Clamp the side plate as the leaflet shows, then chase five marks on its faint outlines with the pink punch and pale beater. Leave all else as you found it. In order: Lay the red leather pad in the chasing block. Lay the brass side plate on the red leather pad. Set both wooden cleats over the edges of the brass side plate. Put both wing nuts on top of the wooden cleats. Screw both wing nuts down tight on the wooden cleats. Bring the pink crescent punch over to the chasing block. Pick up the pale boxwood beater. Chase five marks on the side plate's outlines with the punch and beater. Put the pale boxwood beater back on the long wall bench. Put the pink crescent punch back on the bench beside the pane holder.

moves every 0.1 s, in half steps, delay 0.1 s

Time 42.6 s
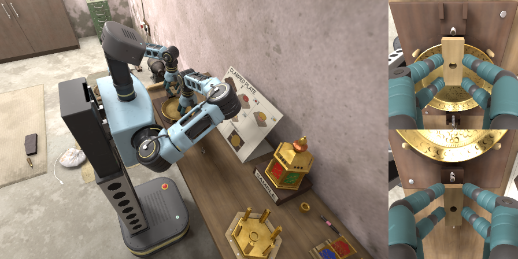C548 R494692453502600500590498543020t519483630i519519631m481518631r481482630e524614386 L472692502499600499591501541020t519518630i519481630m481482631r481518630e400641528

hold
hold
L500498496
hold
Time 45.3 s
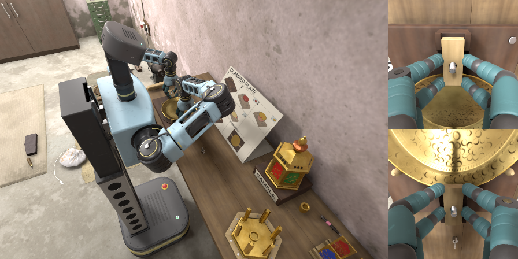C548 R491704460502600500590498543020t519482630i519519631m481518631r481482631e521620396 L468704510498600499591502541020t519518630i519481630m481482631r481518630e394644526

Rt500496500i500504500m500504500r500496500 Lt500504500i500496500m500496500r500504500
Rt500493500i500506500m500507500r500493500 Lt500506500i500493500m500493500r500506500
Rt500493500i500507500m500507500r500493500 Lt500507500i500493500m500493500r500507500
Ri500504500m500505500r500495500 Li500496500m500495500r500505500
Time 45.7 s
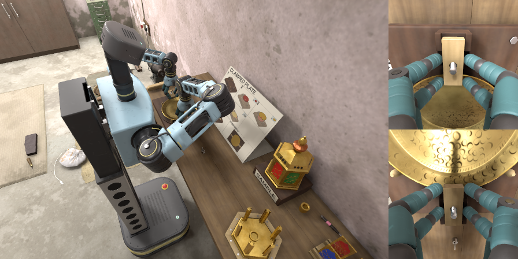C548 R491704460502600501590498543029t519478631i519523631m481522631r481478631e521621396 L468705510498600499591502541029t519522630i519477631m481478631r481522631e394644526

Rm500502500
Lt500500501
Lt500500501
R499496498 L499496498
R499490498 L499490498
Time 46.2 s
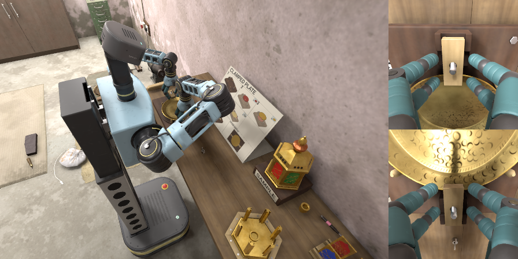C548 R491704460502600501590498543038t519473631i519527631m481527631r481473631e521620396 L468705510498600499591502541037t519527631i519473631m481473631r481527631e394644526

R498476496 L499476498
R498458496 L499458498
R498442496 L498442496
R501432497 L498432496
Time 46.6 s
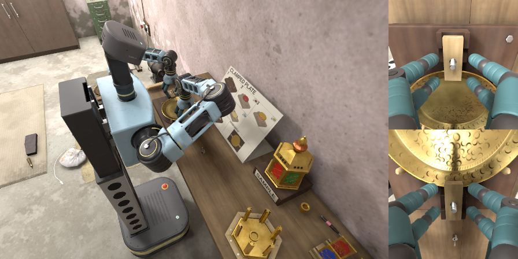C548 R491700460502600501590498543038t519473631i519527631m481527631r481473631e521619395 L468701510498600499591502541038t519527631i519473631m481473631r481527631e394643526

R501440497 L498440496
R501460497 L501458497
R499480498
hold
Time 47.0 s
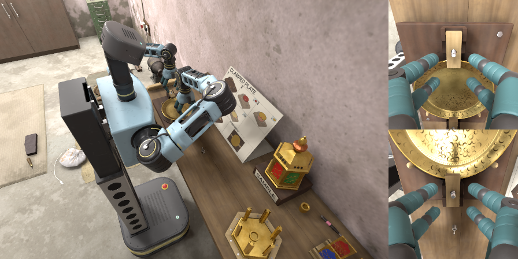C548 R491692460502600501590498543038t519473631i519527631m481527631r481473631e521616393 L468692510498600499591502541038t519527631i519473631m481473631r481527631e394643526

hold
hold
R498448496500496500500t500505500i500495500m500494500r500506500e494478492
R500398496500494500500t500502500i500498500m500497500r500502500e490460480
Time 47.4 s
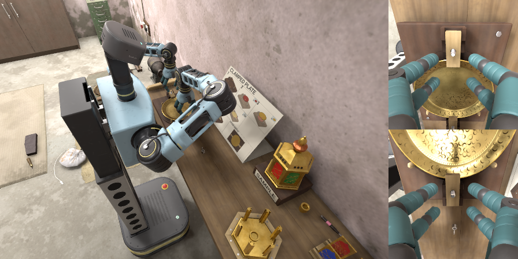C548 R491691460502600501590498543038t519473631i519527631m481527631r481473631e521616393 L468692510498600499591502541038t519527631i519473631m481473631r481527631e395642526

R502362490500490500500t500506499i500490498m500489498r500510498e489448470
R504360478500486500500t500504500i500496500m500495500r500505500 L502498490t500494500i500505500m500506500r500495500
R513382451500480500500i500496500m500495500 L520498452502502499500t500498500i500502500m500502500r500498500
R525412420500472500500t500503501i500497501m500497501r500503501 L542498405t500493498i500510498m500510498r500490498
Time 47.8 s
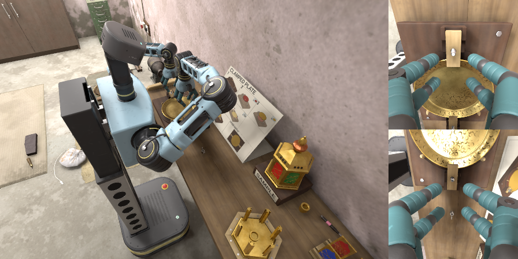C548 R491671458502600501588498548025t519479630i519520630m481519631r481480630e520609388 L468692510498600499591502541033t519525631i519475631m481475631r481526631e395642526

R536448385498466501500t500504501i500497501r500503501 L559498369502504499500t500494500i500504500m500505500r500496500e621456526
R546474360498460501500t500504500i500497500m500498500 L567500352t500495500r500496500e645446521
R550490345497458499500t500506498i500491497m500490497r500509497 L567500345499504498500t500497501i500502501m500503501r500498501e662440506
R550498341497456499500t500501500i500499500m500499500r500501500 L566500346t500497500i500503501m500503501r500497501
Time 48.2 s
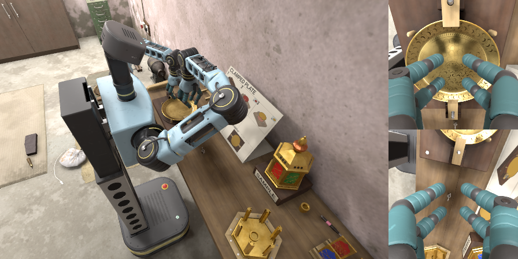C548 R497663441501600502577498563018t519483631i519517631m481517631r481483631e526606373 L478692491498600501592501540022t519519631i519480630m481481631r481520630e411637530

R549500339497456499500e523536336 L566500346499504498500i500504500m500503500r500496500
R550502338497454499500e508546330 L567500345t500495498i500506498m500506498r500494498
R549502336497454499500e490554326 L568500342497504499500t500489496i500514494m500515494r500485494
R549502336497454499500 L568500342497504499500t500498499i500504499m500505499r500496499
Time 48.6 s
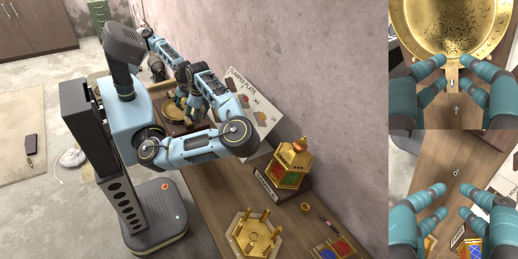C548 R506662417501600502560497580016t519484631i519516631m481515631r481484631e531611347 L489692467498600501593501538013t519515630i519485630m481485630r481516630e439628526

R549502336496454500500 L567506343t500495499i500509498m500509497r500491498
R548502337496456500500 L566514346498504496500t500506502i500493503m500492503r500507503
R549502339496456500500 L565530349498504496500t500505502
R547502340496456500500 L564546351498504496500e610518371
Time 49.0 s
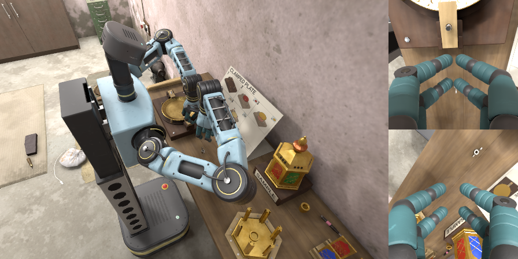C548 R514662391501600503538497592017t519483631i519516631m481515631r481484631e525622319 L500693443498600501593501536006t519512630i519490629m481490629r481510629e464625512

R547502340496454500500 L563560354
R547500340496454500500 L559564365498504496500
R547500340496454500500 L543548402
R545500341496456500500e380556435 L522528446
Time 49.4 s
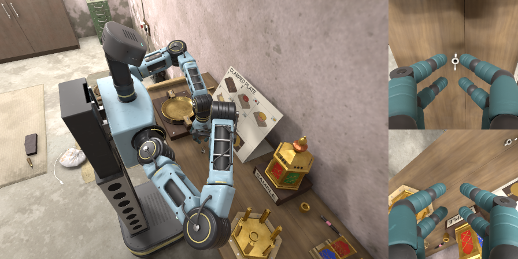C548 R523663366500600503514497599017t519483631i519516631m481516631r481484631e508636298 L510702420498600501594501534015t519516631i519484631m481484631r481516631e481629491

R545500341495456498500e379532451 Le508504480
R545500341495456498500e384510460 L500504496
R547500340495456498500e396496472
R548500337495454498500e409480483 Le501500497
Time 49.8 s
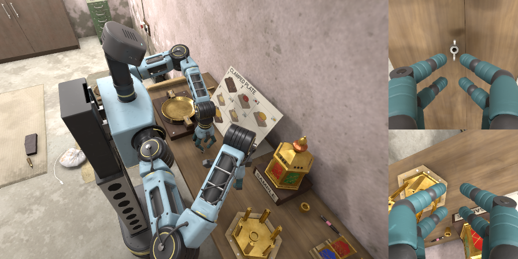C548 R531663341500600503490497599017t519483631i519516631m481516631r481484631e489643289 L512704416500600501594500533015t519516631i519484631m481484631r481516631e484631484

R548500337495454498500e424460491
R548500337495454498500e436444497
R548498337495456498500e452432502
R547498340495456498500e472426507
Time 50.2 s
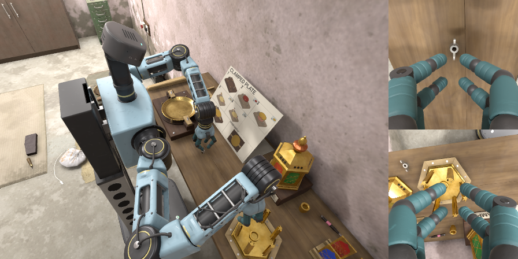C548 R539663316499600503466497594017t519483631i519516631m481516631r481484631e476639287 L512704415500600501594500533015t519516631i519484631m481484631r481516631e484631484

R547502344496456497500e488428511
R543512355496458497500e509450509
R535534379496464496500
R526562409494472496500
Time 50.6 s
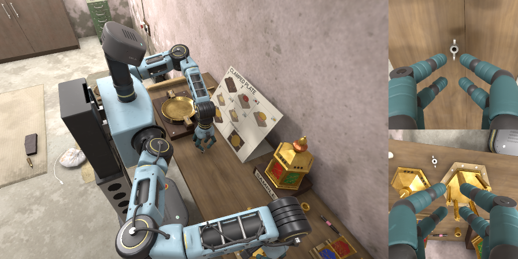C548 R547664292499600502445497583017t519483631i519516631m481516631r481484631e473628288 L512704416500600501594500533015t519516631i519484631m481484631r481516631e484631484

R514592444495480498500
R505614470495484498500
R499628489497488499500
R496636497497490499500
